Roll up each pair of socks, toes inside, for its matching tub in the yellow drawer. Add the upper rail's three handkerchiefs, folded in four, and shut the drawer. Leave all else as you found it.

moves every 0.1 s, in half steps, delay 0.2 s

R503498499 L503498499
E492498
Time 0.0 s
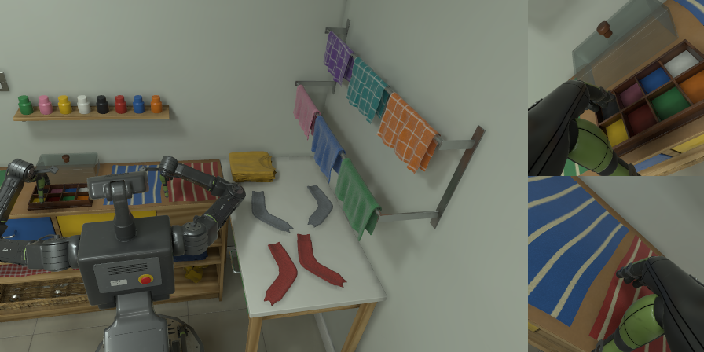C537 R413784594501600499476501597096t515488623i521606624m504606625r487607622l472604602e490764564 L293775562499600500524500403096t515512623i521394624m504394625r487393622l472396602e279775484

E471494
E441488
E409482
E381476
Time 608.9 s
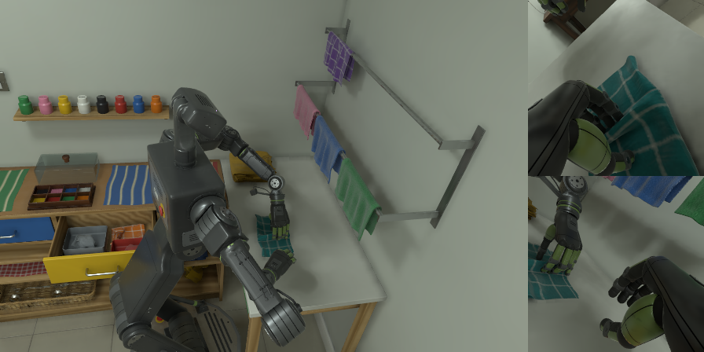C537 R539775486532579553541438567030t515525624i521569625m504569625r488570622l472571609e529708385 L536796545500600499480501598038t514485624i521432625m504432625r488437622l473410609e476719607

Li500506500m500505500r500505500
Li500506500m500505500r500505500
Li500506500m500505500r500505500
Li500506500m500505500r500505500
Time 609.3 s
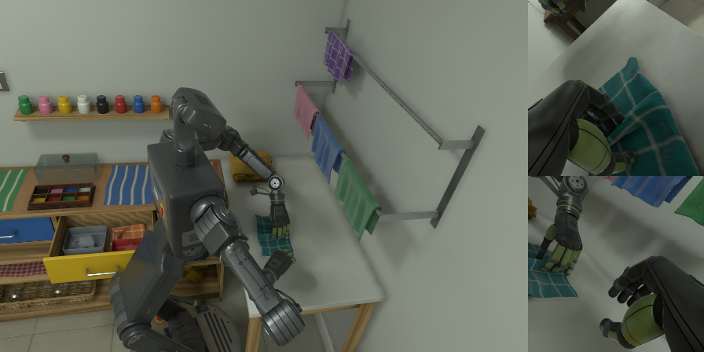C537 R539775486532579553541438567030t515525624i521569625m504569625r488570622l472571609e529708385 L536796545500600499480501598033t514485624i521437626m504439625r488443622l472410609e476719607

L494506504i500507499m500505500r500505500
Li500507499m500505500r500505500
L496504504i500506500m500505500r500504500
L496504504i500505500m500505500
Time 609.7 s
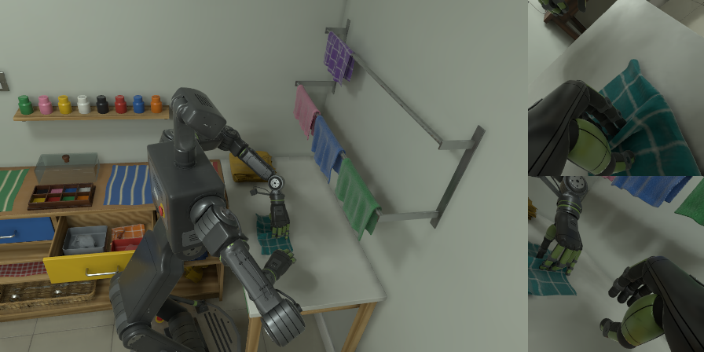C537 R539775486532579553541438567030t515525624i521569625m504569625r488570622l472571609e529708385 L536796545500600499480501598026t514485624i521444626m504445625r488449622l472410609e476719607

Li500506499m500505500
Lt501491500i499504499m500501500
L496506503t501483498i499507498m500502499
Lt502474495i499510495m500504497l500501500
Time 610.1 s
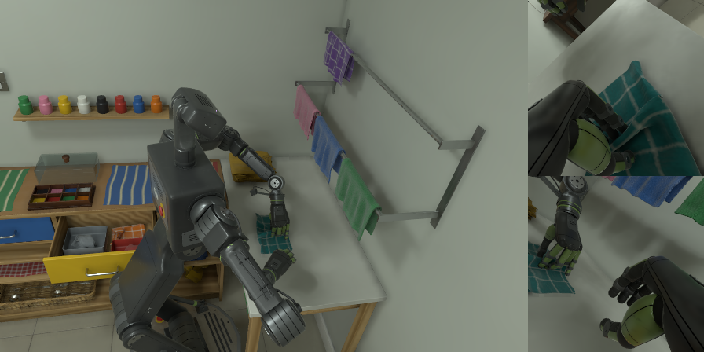C537 R539775486532579553541438567030t515525624i521569625m504569625r488570622l472571609e529708385 L536796545500600500480500598019t514485624i521451625m504451625r488453622l472410609e476719607

Lt502476494i499511495m500506497
Lt502483495
Ll500502500
Lt502482495i496507497m501505499
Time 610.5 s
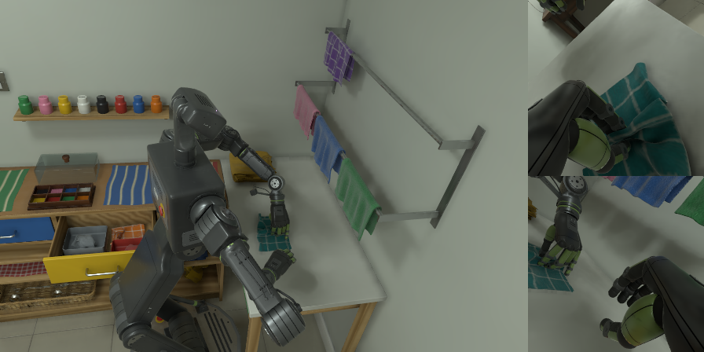C537 R539775486532579553541438567030t515525624i521569625m504569625r488570622l472571609e529708385 L536796545500600500480500598002t515472623i522456623m504454624r488453622l473411609e476719607

Lt502481495
Lt502480495l500502500
Lm501504498
Lt502480494
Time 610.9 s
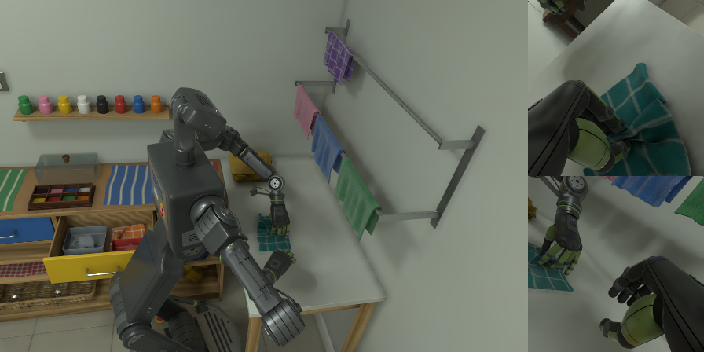C537 R539775486532579553541438567030t515525624i521569625m504569625r488570622l472571609e529708385 L536796545500600500480500598001t515472623i523457623m504455624r488453622l473413609e477719607

L495504502l500501500
L495498502t502480494l500501500
L495488502l500501500
L495476502l500501500
L497466501l500501500
L497464501l500501500
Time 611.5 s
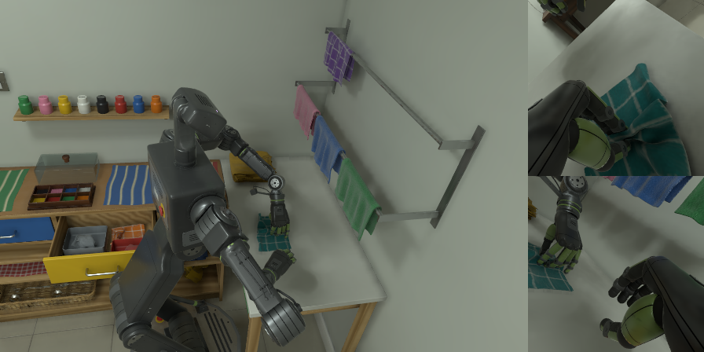C537 R539775486532579553541438567030t515525624i521569625m504569625r488570622l472571609e529708385 L536795545500600500480500598001t515472624i523457623m505454625r488453622l473416609e476719607

L497464501l500501500
L499466502l500501500
L498470499l500501500
L497478501l500501500
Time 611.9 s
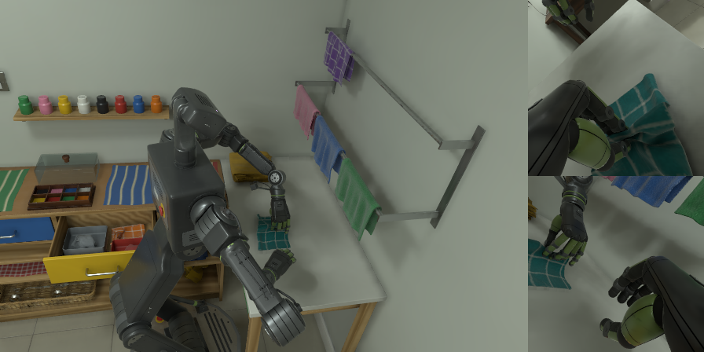C537 R539775486532579553541438567030t515525624i521569625m504569625r488570622l472571609e529708385 L536788545500600500480500598001t515472624i523457623m505454625r488453622l473417609e476715609

L497484501l500501500
Ll500501500
L497496501l500501500
Ll500501500e503494499
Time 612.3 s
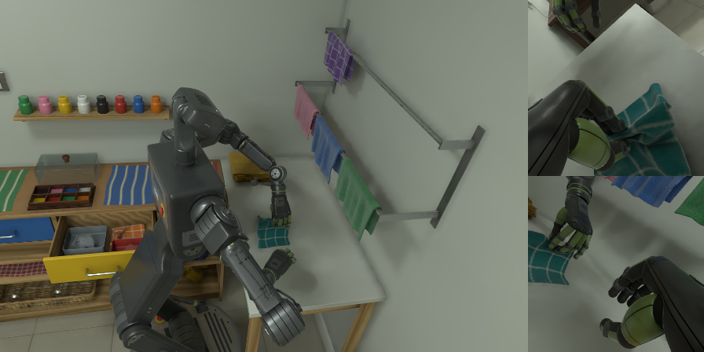C537 R539775486532579553541438567030t515525624i521569625m504569625r488570622l472571609e529708385 L536783545500600500480500598001t515472624i523457623m505454625r488453622l472419609e475713610

Lt502479493l500501500
Ll500501500
Ll500501500
Ll500502500
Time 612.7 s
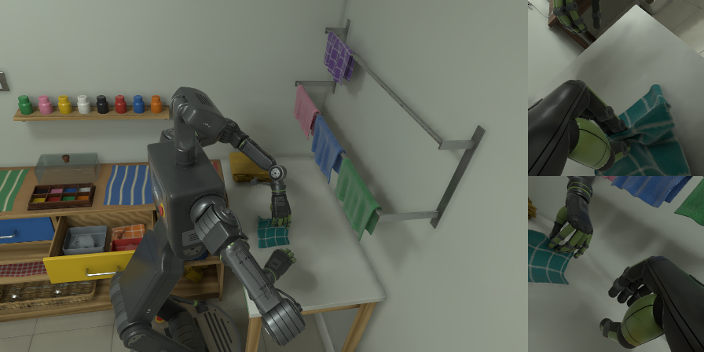C537 R539775486532579553541438567030t515525624i521569625m504569625r488570622l472571609e529708385 L536783545500600500480500598001t515471624i523457623m505454625r488453622l472420609e475712610

R497498501 L498492499
L497484501498498499500
L499472502l500502500
L499462502496496498500
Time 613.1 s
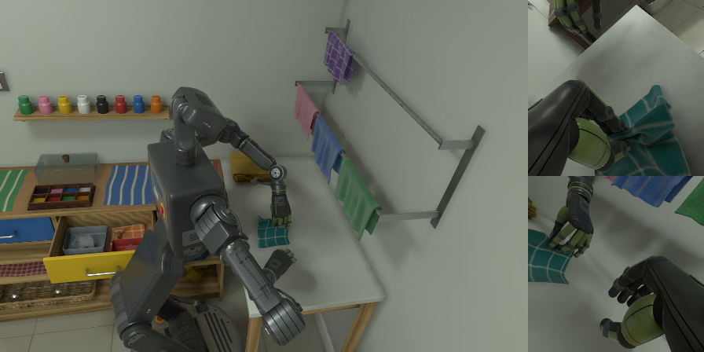C537 R539775486532579553541438567030t515525624i521569625m504569625r488569622l472571609e529708385 L536782545500600500480500598001t515471624i523457623m505454625r488453622l472422609e476712610

L497456501496494500500
L497456501496490500500l500502500
L496456503496486498500
L497458505495480497500e480474517
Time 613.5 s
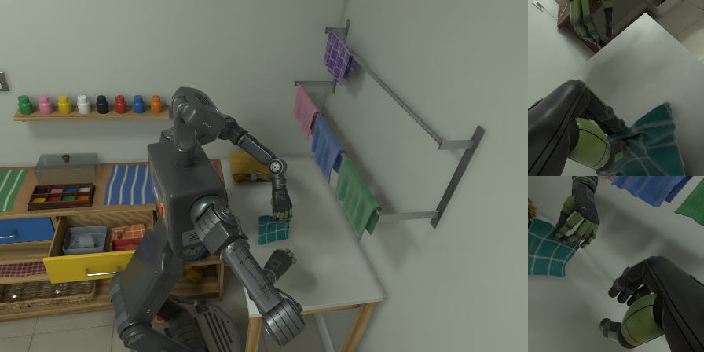C537 R539775486532579553541438567030t515525624i521569625m504569625r488570622l472571609e529708385 L536775545500600497477503597001t515471624i523457623m505454625r488453622l472423609e474709612

L496462507495476497500l500502500
L495468511495472497500
L496476513495470497500
L496482513495470497500l500502500
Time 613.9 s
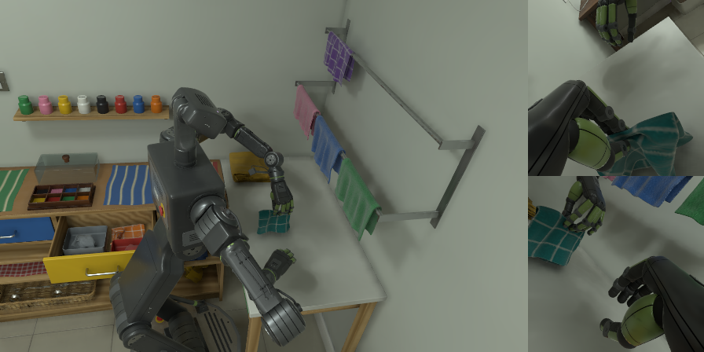C537 R539775486532579553541438567030t515525624i521569625m504569625r488570622l472571609e529708385 L536766546503600494461506592001t515471624i523457623m505454625r488453622l472426609e470704615

L496484513496472498500
L496486513496472498500
L496490513496470498500l501502500
L495492511496470498500e479482510
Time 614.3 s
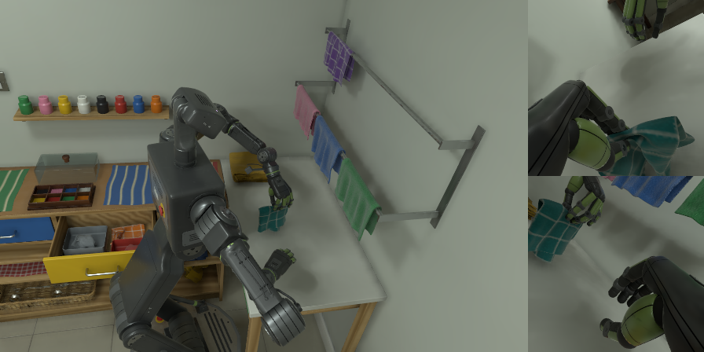C537 R539775487532579553541438567030t515525624i521569625m504569625r488570622l472571609e529708385 L535763549506599492442510581001t514471624i523457623m505454625r488453622l472428609e463700618

L495494511497472496500
L495494511497476496500l500501500
L496496509496480498500
L496496507498484499500
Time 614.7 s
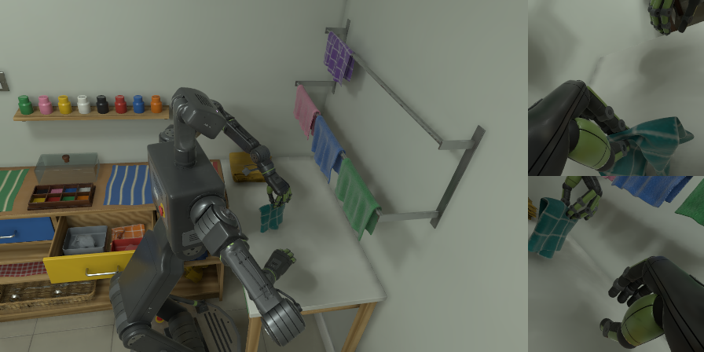C537 R539775487532579553541438567030t515525624i521569625m504569625r488570622l472571609e529708385 L535761552510599492426513566001t514471624i523457623m505454625r488453622l473429609e459697620

L498498504500490500500l500501500
L497498501
hold
Ll500501500
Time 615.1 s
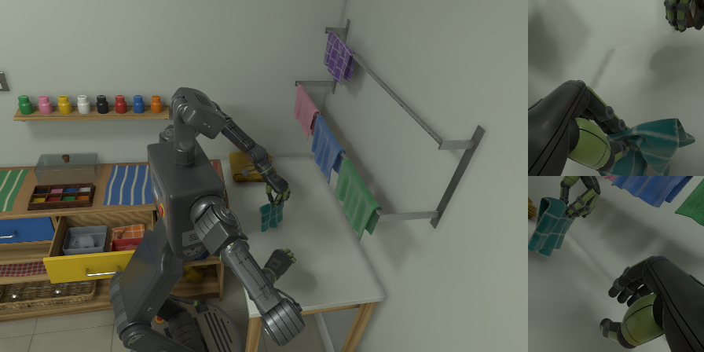C537 R539775487532579553541438567030t515525624i521569625m504569625r488570622l472571609e529708385 L535761553512599491420514558001t514471624i523457623m505454625r488453622l473430609e456699621

hold
hold
Ll500501500
hold
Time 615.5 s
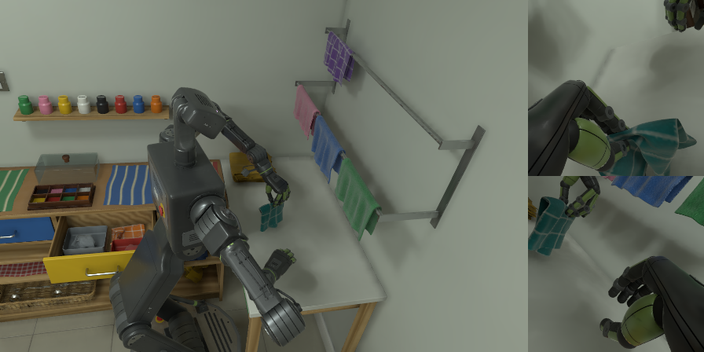C537 R539775487532579553541438567030t515525624i521569625m504569625r488570622l472571609e529708385 L535761553512599492420514558001t514471624i523457623m505454625r488453622l472431609e456699621

Ll500501500
Ll500501500
hold
Ll500501500
hold
L499500502499494497500l500501500
L498500504499488497500l500501500
L496500507500482496500
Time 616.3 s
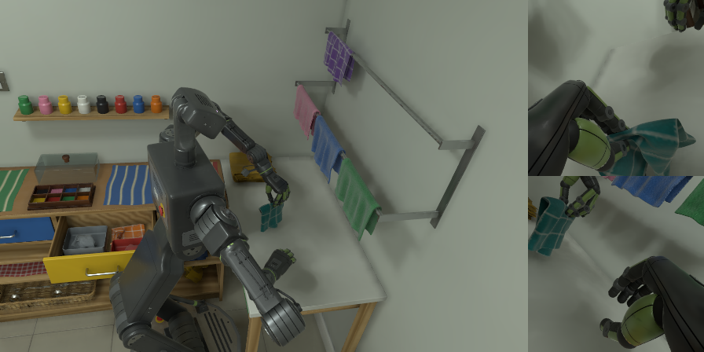C537 R539775487532579553541438567030t515525624i521569625m504569625r488570622l472571609e529708385 L535761553512599492420515558001t514471624i523457623m505454625r488453622l472433609e456699621

L497500510499476493500l500501500
L499502511500472491500
L500502509500470491500l501501500
L500502509500470491500l501501500
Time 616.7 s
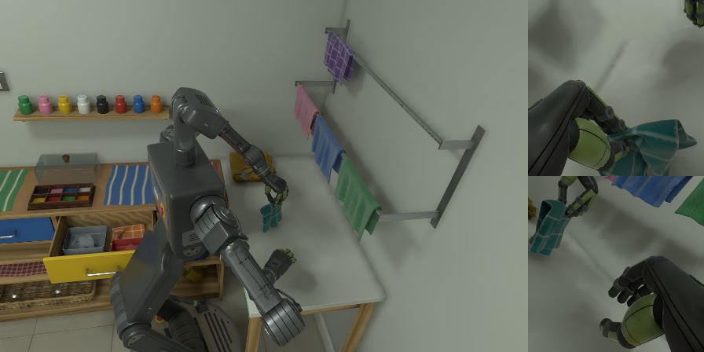C537 R539775487532579553541438567030t515525624i521569625m504569625r488570622l472571609e529708385 L535761555517598493412518545001t514471624i523457623m505454625r488453622l472434609e453703622

L500502509500472491500
L500502509498472490500l500501500
L498500508498472490500
L500500509500470491500e504526491
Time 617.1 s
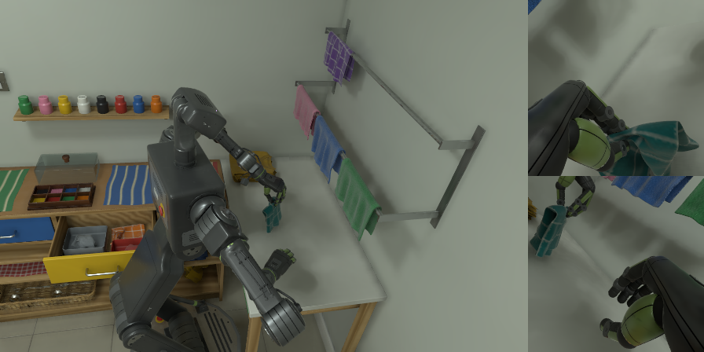C537 R539775487532579553541438567030t515525624i521569625m504569625r488570622l472571609e529708385 L536762557525597498406525525001t514471624i523457623m505454625r488453622l473435609e450711621

L501502507500470491500l500501500
L501502507500472491500
L500502509500472491500l500501500
L498500508500470491500l500501500
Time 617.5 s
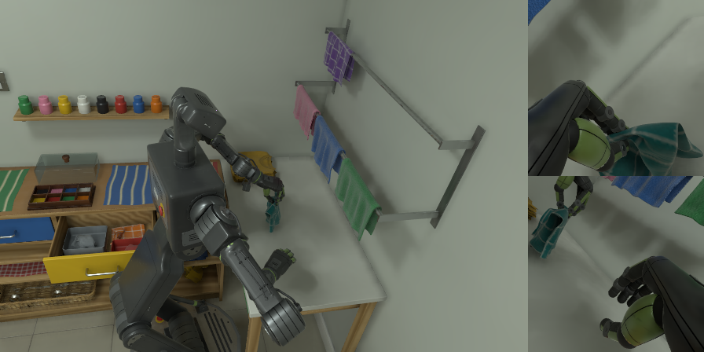C537 R539775487532579553541438567030t515525624i521569625m504569625r488570622l472571609e529708385 L537763559531595503405531503001t514471624i523457623m505454625r488453622l472436609e450717619

L500500509500470491500
L500502509500472491500l500501500
L500502509500472491500l500501500e520524483
L501502507499474493500l501502500
